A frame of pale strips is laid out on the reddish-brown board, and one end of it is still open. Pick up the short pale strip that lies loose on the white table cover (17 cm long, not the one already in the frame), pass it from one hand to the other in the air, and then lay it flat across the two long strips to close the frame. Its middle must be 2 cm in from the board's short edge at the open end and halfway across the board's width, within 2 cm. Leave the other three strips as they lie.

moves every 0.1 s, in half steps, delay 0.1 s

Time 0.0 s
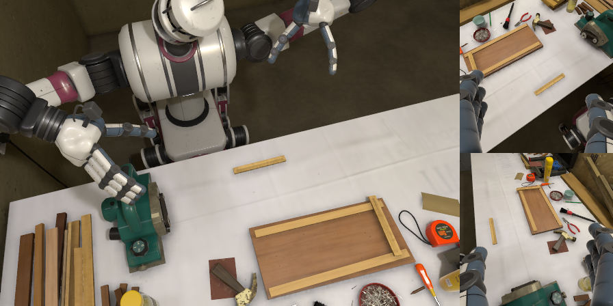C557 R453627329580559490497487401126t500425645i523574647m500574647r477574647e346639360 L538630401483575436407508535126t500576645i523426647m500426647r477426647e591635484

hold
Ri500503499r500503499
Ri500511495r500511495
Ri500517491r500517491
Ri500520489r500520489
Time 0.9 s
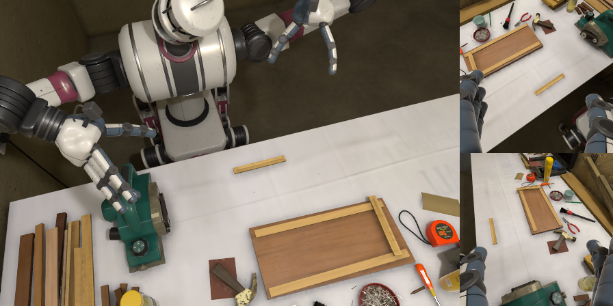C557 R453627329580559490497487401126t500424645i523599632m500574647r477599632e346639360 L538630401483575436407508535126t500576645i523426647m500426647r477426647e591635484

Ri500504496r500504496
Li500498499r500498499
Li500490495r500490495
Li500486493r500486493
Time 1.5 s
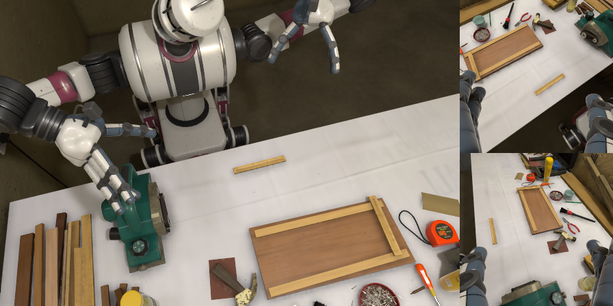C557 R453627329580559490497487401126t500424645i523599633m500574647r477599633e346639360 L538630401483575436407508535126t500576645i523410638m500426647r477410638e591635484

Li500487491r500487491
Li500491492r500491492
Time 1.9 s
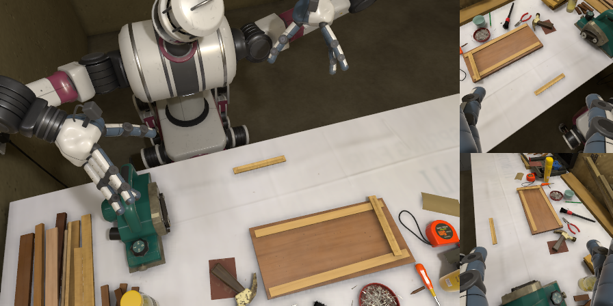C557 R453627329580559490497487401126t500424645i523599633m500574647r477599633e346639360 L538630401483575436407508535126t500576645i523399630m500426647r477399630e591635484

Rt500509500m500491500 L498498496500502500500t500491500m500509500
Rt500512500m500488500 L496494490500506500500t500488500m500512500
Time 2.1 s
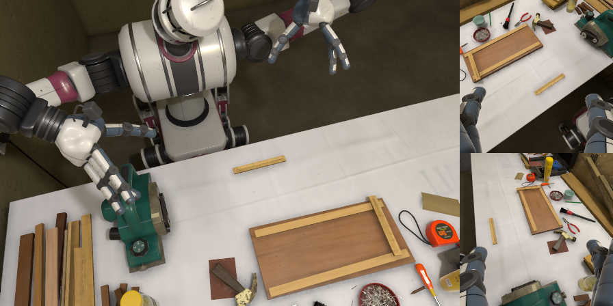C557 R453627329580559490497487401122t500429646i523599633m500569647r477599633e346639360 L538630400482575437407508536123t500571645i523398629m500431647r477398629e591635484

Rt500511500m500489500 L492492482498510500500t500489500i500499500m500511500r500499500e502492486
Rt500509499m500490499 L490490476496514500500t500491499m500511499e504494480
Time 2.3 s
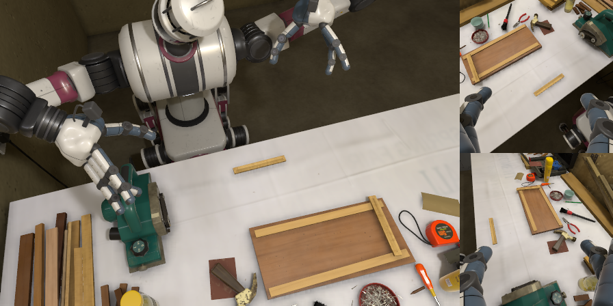C557 R452627329580559490497487401110t500435646i523599633m500562647r477599633e346638360 L537629399480575437408509539110t500565645i523397629m500437647r477397629e591634483

Rt500507499m500489499 L488496472498518502500t500492500m500511500e504494478
Rt500507500m500489500 L486502470498520502500t500493500m500511500e504496480
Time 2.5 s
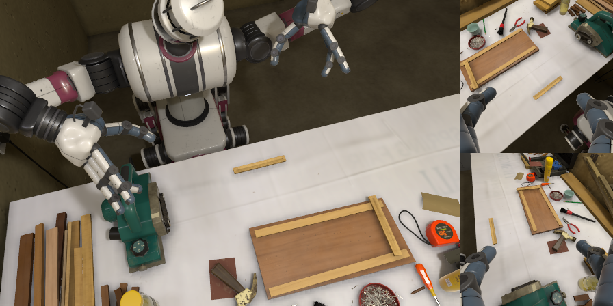C557 R453627329580559490497487401100t500439645i523599633m500556647r477599633e346639360 L536629396476575438411509545100t500561645i523397628m500443647r477397628e591633480

Rt500506500m500488500 L484508470496520500500t500494500m500512500
Rt500507500m500487496 L484518470496520500500t500493500m500512497
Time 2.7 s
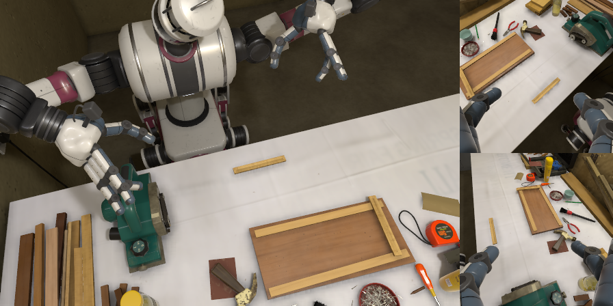C557 R453627329580559490497487401090t500442645i523599633m500550647r477599633e346639360 L534630393471574439415509551090t500558646i523397629m500450647r477397629e592633479

Rt500508499m500488492 L484526472496520502500t500493500m500512493
Rt500509500m500487486 L486532474496520502500t500492500m500513487
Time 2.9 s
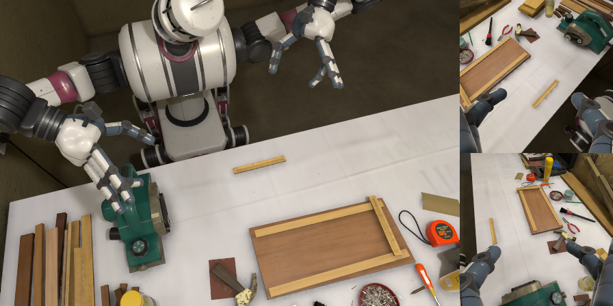C557 R453627329580559490497487401074t500447645i523599633m500539641r477599633e346639360 L532633389465573441420509559076t500553646i523397629m500460642r477397629e592633477

Rt500509499m500489487 L488540476498520502500t500491499m500512486e514526482
Rt500509496m500490491 L488546478498522502500t500491496m500510490
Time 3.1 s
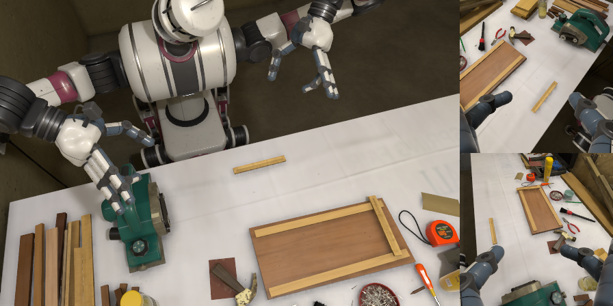C557 R452627329580559490497487401062t500451645i523599633m500531633r477599633e346639360 L530638386460572444425509565063t500549645i523397629m500468633r477397629e593635475

Rt500509493m500497496 L488552480498520502500t500490493m500510495
Rt500509490m500497499 L488552482496518502500t500491490m500502499
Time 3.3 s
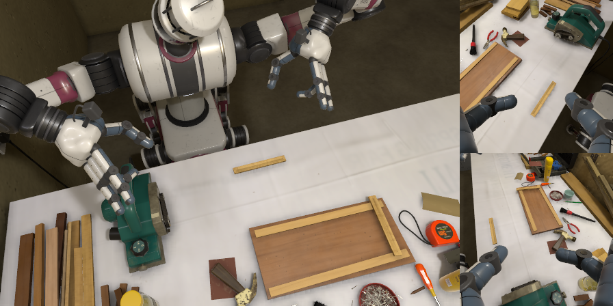C557 R453627329580559490497487401055t500456642i523599633m500529631r477599633e346639360 L529642385457572446429509569055t500544643i523397629m500472631r477397629e594638474

Rt500513487m500498500 L490554484496518502500t500489487m500505500
Rt500511489 L492558486498518502500t500489489
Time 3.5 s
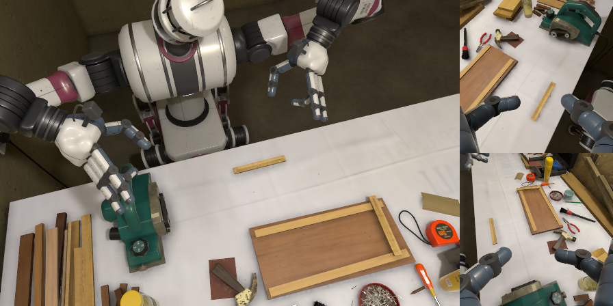C557 R453627329580559490497487401045t500465633i523599633m500528630r477599633e346639360 L527649382451571448435510575044t500536634i523397629m500474631r477397629e595641473

Rt500507497i500504497m500497499r500504497 L494558488498516500500t500491493
Rt500503503i500502499m500489496r500502499 L494558490498516500500t500493497
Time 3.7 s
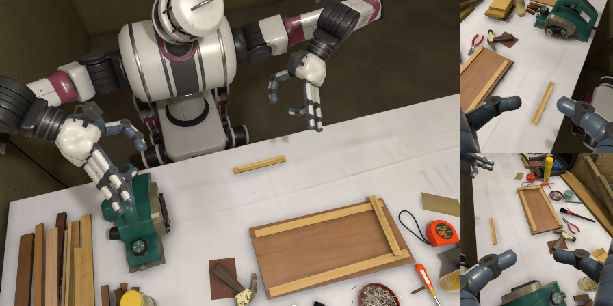C557 R453627329580559490497487401040t500469629i523599632m500527630r477599632e346639360 L527654381449570450438511578037t500531629i523397629m500476631r477397629e596644472

Rt500498501i500504497m500500501r500504497 L494558492498514502500t500496501
Rt500500498m500502501 L496558492498514502500t500501502i500501501m500507497r500501501
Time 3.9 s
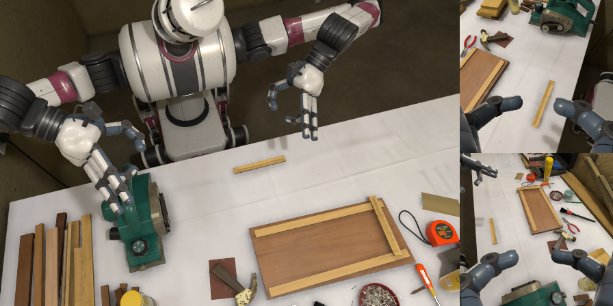C557 R453627329580559490497487401034t500469632i523601631m500521629r477601631e346639360 L526661381446570453443511581034t500528629i523397629m500477631r477397629e597646472

L496558494500514502500t500497500i500501500m500499500r500501500e508528494
Rt500501498 L496560496500514500500m500499500e506528494
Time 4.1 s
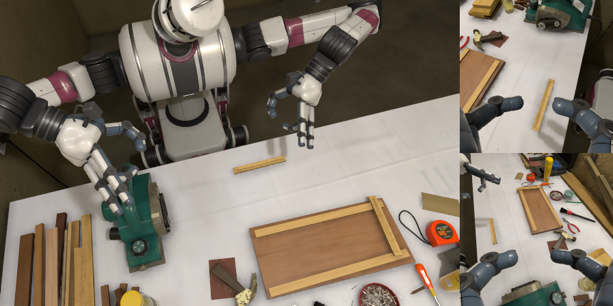C557 R453627329580559490497487401039t500469630i523602630m500526630r477602630e346638360 L525667380443569456448510584031t500528630i523398630m500480629r477398630e597649471

Rt500502499 L498560496498512500500i500499499r500499499
L500558496498512502500i500496496r500496496
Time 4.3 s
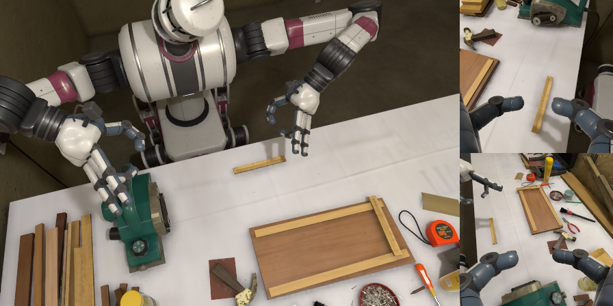C557 R453627329580559490497487401039t500470629i523602629m500526630r477602629e346639360 L525674380441569458452511587031t500526629i523401632m500477630r477401632e598652471

L500558498498512502500t500499500i500496496r500496496
L500560500500512500500
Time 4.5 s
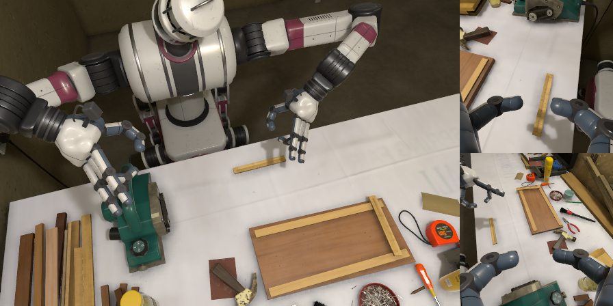C557 R453627329580559490497487401038t500471629i523603629m500527630r477603629e346639360 L525682379438568461457511589031t500526629i523400632m500477630r477400632e598654471

L500560500500512500500i500496497r500496497
L500558500498512502500
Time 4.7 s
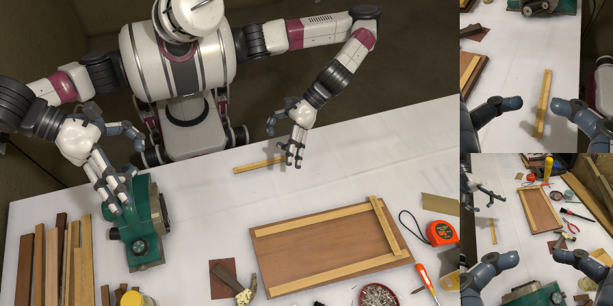C557 R453627329580559490497487401038t500471629i523603629m500527630r477603629e346639360 L525688379436568464461511591031t500525629i523399631m500477630r477399631e598655471

L502558500498512502500
L502558500500512500500i500499499r500499499e500512492
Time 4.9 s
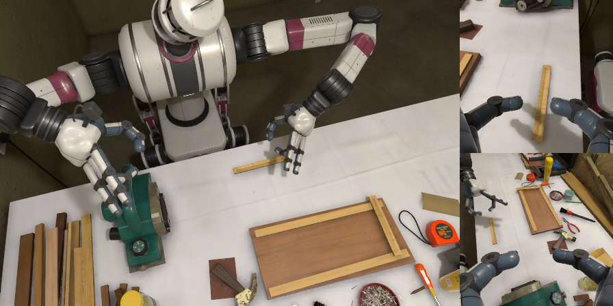C557 R453627329580559490497487401038t500471629i523603629m500527630r477603629e346639360 L525693379434567466464512593031t500525629i523397629m500477630r477397629e598656471

L502554502500510500500
L502548502500510500500
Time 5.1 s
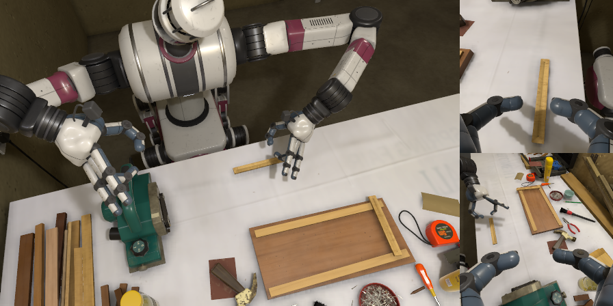C557 R453627329580559490497487401038t500471629i523603629m500527630r477603629e346639360 L525699380432567469468511594031t500525629i523397629m500477630r477397629e598658470

L502534502500508500500
L502524502500504500500
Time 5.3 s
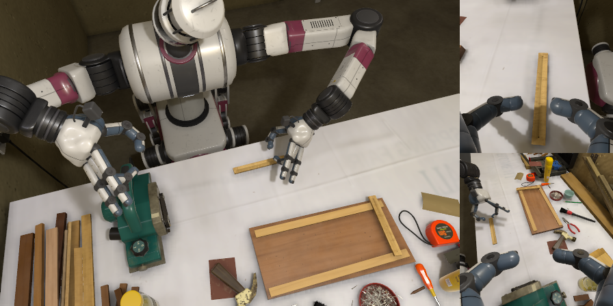C557 R453626329581559490497487401038t500471629i523603629m500527630r477603629e346639360 L525704380431567472472511595031t500525629i523397629m500477630r477397629e599658469

L502516502
hold
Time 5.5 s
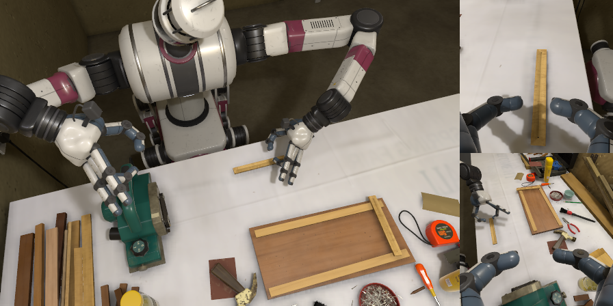C557 R453627329580559490497487401038t500471629i523603629m500527630r477603629e346639360 L526705380431567472472512595031t500525629i523397629m500477630r477397629e599658469

hold
hold
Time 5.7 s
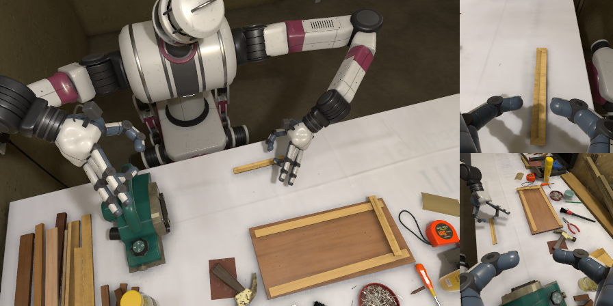C557 R453627329580559490497487401038t500471629i523603629m500527630r477603629e346639360 L525705380431567471472512595031t500525629i523397629m500477630r477397629e599658469

L500502500
L496516498500502500500
L492532498
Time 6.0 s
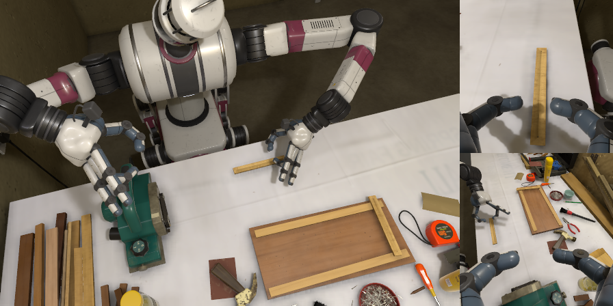C557 R453627329580559490497487401038t500471629i523603629m500527630r477603629e346639360 L525706380431567472472512595031t500525629i523397629m500477630r477397629e599658468

L494538498e500510492
L498534498498500500500t500496500m500504500e502514498
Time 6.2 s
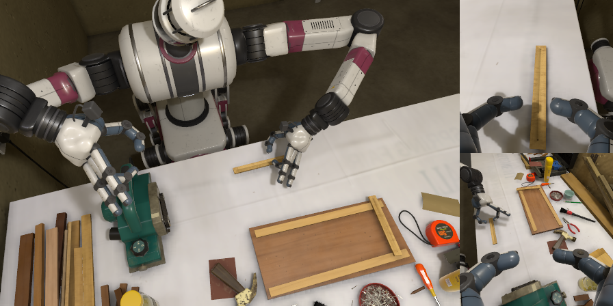C557 R453627329580559490497487401038t500471629i523603629m500527630r477603629e346639360 L524710380431567472473511596031t500525629i523397629m500477630r477397629e599659467

L500530500t500495500e500512498
L500522500m500505500
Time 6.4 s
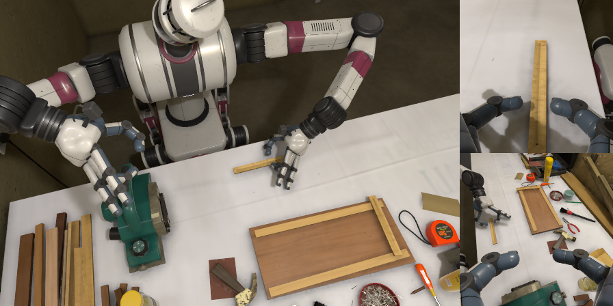C557 R453627329580559490497487401038t500471629i523603629m500527630r477603629e346639360 L524714380431566472473512595026t500523629i523397629m500479630r477397629e599660466

L500512500t500496500m500505500
L502504500500500500500m500504500
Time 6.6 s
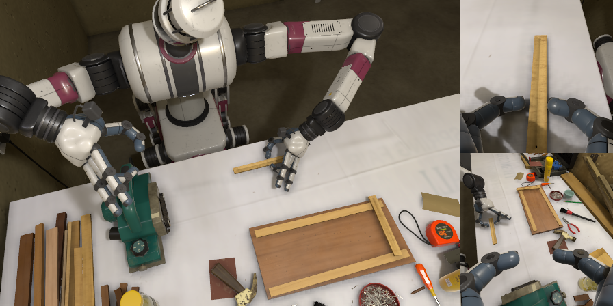C557 R452626329581559490497487401038t500471629i523603629m500527630r477603629e346639360 L524715380431566472473512595022t500521629i523397629m500481630r477397629e599660466

L502504498m500504500
Lt500497500m500504500
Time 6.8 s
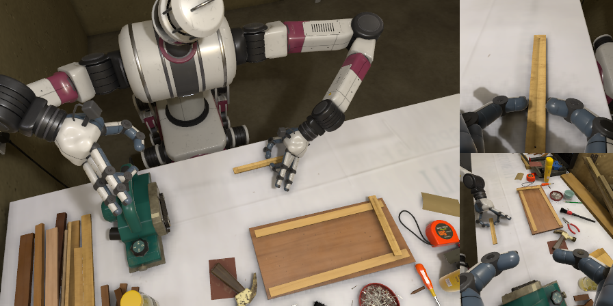C557 R452627329580559490497487401038t500471629i523603629m500527630r477603629e346639360 L524715380430566472473512596018t500520629i523397629m500484630r477397629e599660466

Lt500497500m500504500
Lt500496500m500504500
Lt500500499m500502499
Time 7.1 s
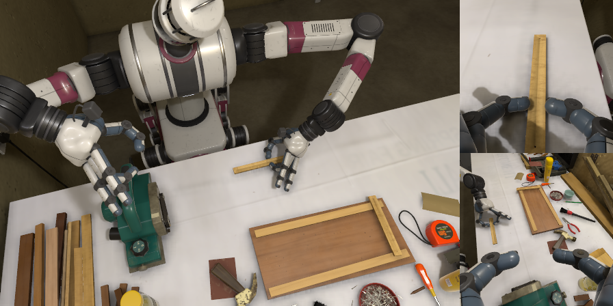C557 R452627329580559490497487401038t500471629i523603629m500527630r477603629e346639360 L524715380431566472473512595015t500519629i523397629m500486631r477397629e599660466

Lt500497499i500504503m500506497r500504503
R504500500 Lt500495497i500506505m500510494r500506505
R518502510 L500496500t500494497i500506505m500511494r500506505
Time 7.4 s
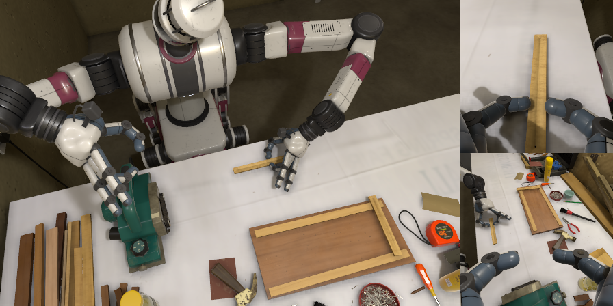C557 R453627329581558490497487401038t500471629i523603629m500527630r477603629e346639360 L524715380431566472473512595015t500519628i523401632m500486630r477399630e599660466

R534506522500498500500 L500488500t500493497i500506505m500512494r500506505
R551514535500496500500 L500476500i500506505r500506505
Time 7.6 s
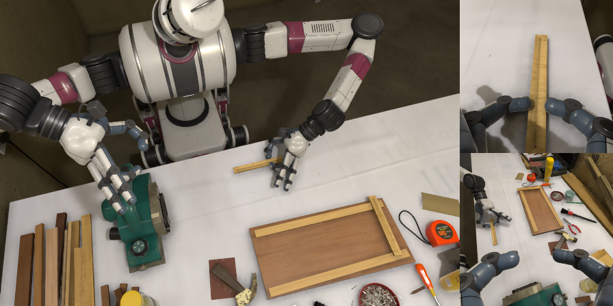C557 R456627331580559491498487401038t500471629i523603629m500527630r477603629e348638359 L524714380431566472473512595015t500519629i523403634m500487630r477402633e599660467

R563524543500496500500 L500470500t500494498i500507505m500508497r500506505
R571536549502496500500 L502472498t500496499i500507504m500505498r500507505
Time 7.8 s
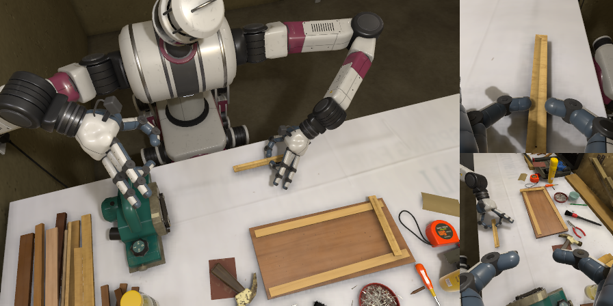C557 R463630336580559492500487401038t500471629i523603629m500527630r477603629e351637357 L524711380431566472473512595015t500519629i523407637m500487630r477405635e599660467

R573548551502496500500 L502472498502502500500t500496498i500506504r500507505
R571556551502496500500 L504468496502504502500i500506504
